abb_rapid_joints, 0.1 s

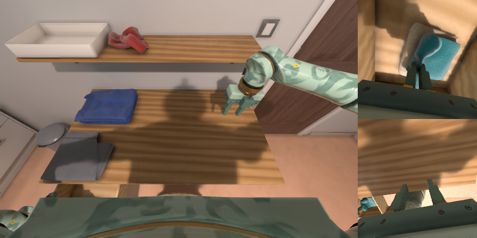R joints 78 50 -81 109 -130 104 25, 431 -212 1072, 1 9 -100, 2 -100 -9, 45. L joints 24 69 -112 75 6 3 -89, 77 511 706, -1 -11 -99, 1 -99 11, 8. Torso joints 452. Base. Head 0 54. Camera 106 0 1479, 58 0 -81, 0 -100 0
T_ROB_R: MoveAbsJ [77.7,50.0,-80.7,109.3,-130.1,104.2,24.8], vmax, fine, tool0;
T_ROB_R: g_MoveTo 44.5;
T_ROB_L: MoveAbsJ [24.0,69.3,-112.4,74.6,5.9,2.8,-88.9], vmax, fine, tool0;
T_ROB_L: g_MoveTo 8.1;
Set_torso [451.7];
Set_base [0.0,0.0,0.0];
Set_head [0.0,54.4];

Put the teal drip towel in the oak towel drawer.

T_ROB_L: MoveAbsJ [21.8,66.1,-111.1,66.9,4.9,8.2,-89.9], vmax, fine, tool0;
T_ROB_L: g_MoveTo 4.0;
Set_base [0.0,-0.1,0.0];
